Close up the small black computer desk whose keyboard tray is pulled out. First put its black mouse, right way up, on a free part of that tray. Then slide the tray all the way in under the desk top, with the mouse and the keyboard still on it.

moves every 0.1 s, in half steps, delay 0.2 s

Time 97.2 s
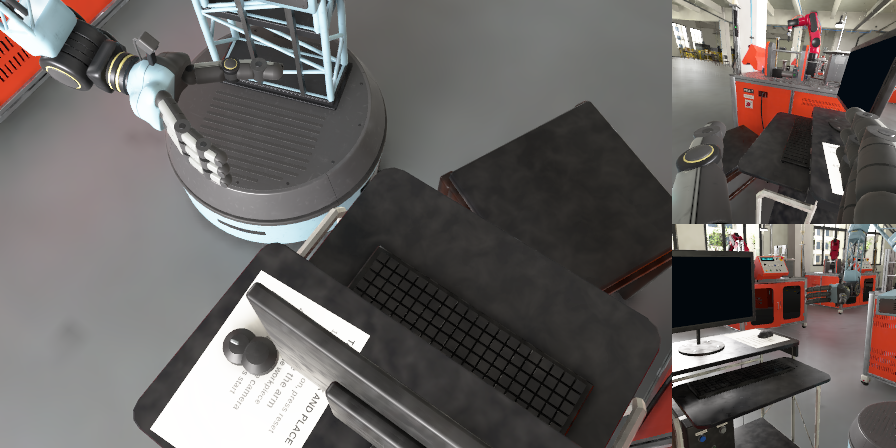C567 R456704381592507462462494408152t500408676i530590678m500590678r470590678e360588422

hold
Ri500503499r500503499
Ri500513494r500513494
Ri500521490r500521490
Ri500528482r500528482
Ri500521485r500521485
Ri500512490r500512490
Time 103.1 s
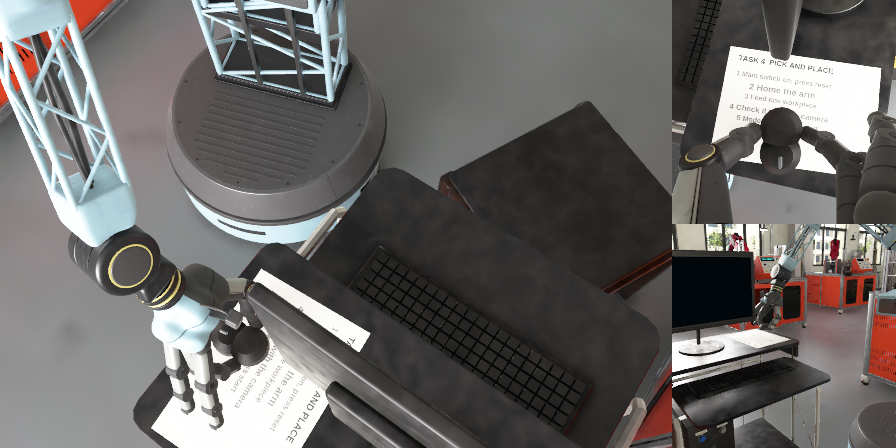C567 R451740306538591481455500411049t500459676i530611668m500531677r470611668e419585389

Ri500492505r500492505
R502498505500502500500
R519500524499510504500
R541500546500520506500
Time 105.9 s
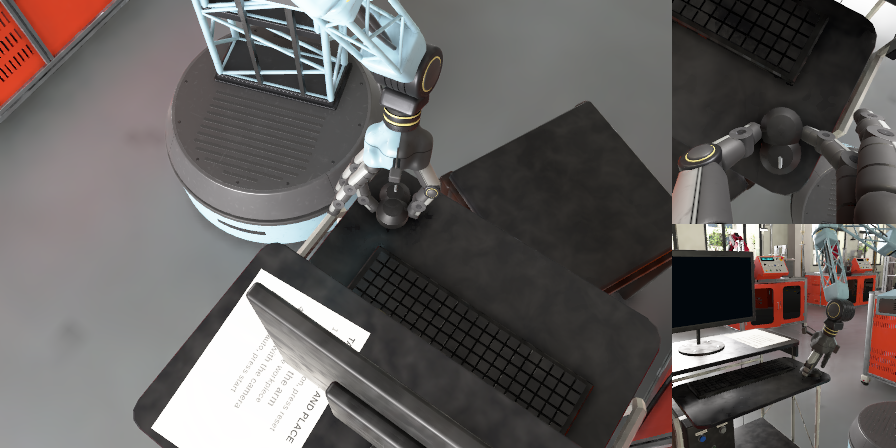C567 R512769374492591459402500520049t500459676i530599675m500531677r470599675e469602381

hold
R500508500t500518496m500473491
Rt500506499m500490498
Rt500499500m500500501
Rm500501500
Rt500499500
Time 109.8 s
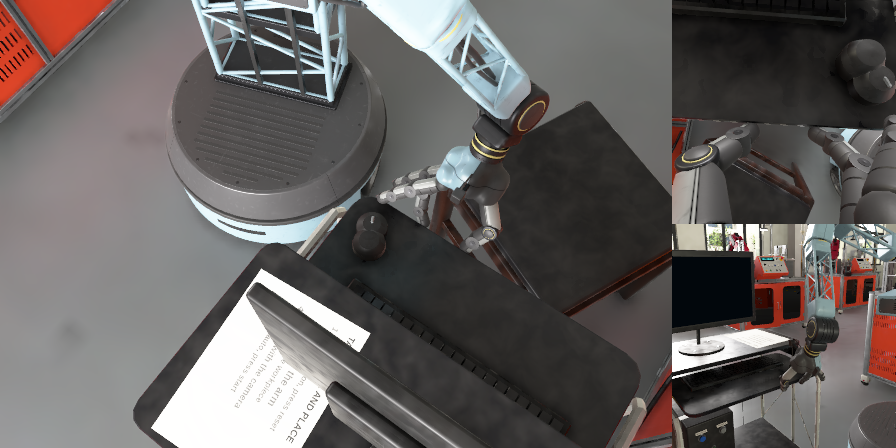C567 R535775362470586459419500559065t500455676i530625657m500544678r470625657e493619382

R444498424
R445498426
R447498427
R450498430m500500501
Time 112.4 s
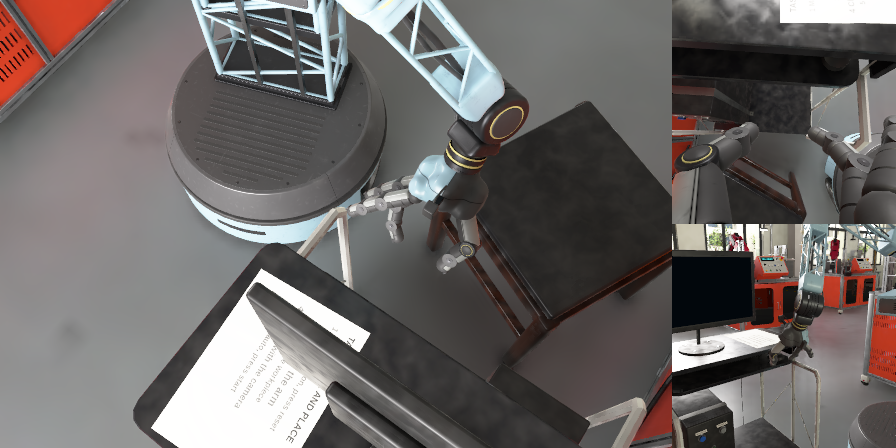C567 R523755350470586458419500559067t500453676i530625657m500544678r470625657e477602384

hold
hold
hold
hold
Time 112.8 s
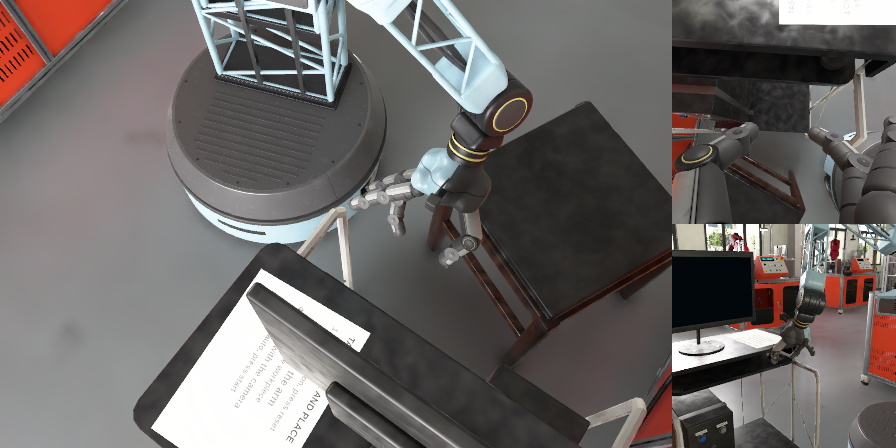C567 R524754351470586459419500559067t500453676i530625657m500544678r470625657e477600385

R500500500
hold
hold
hold
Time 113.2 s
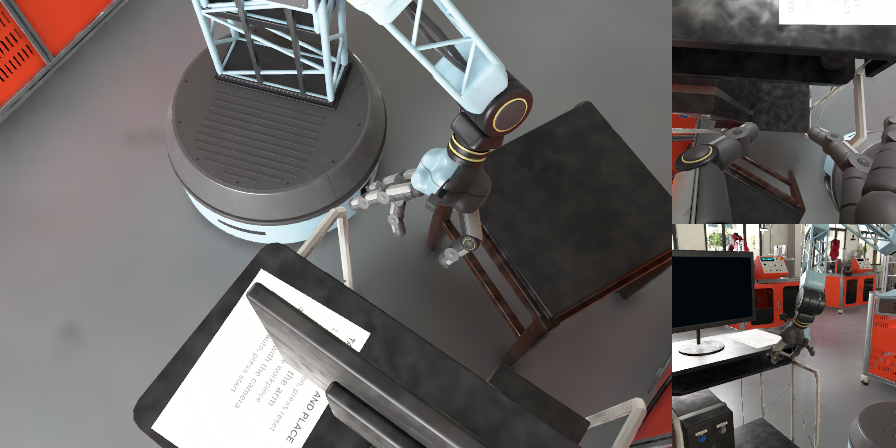C567 R524754351470586459419500559067t500453676i530625657m500544678r470625657e477600385

done
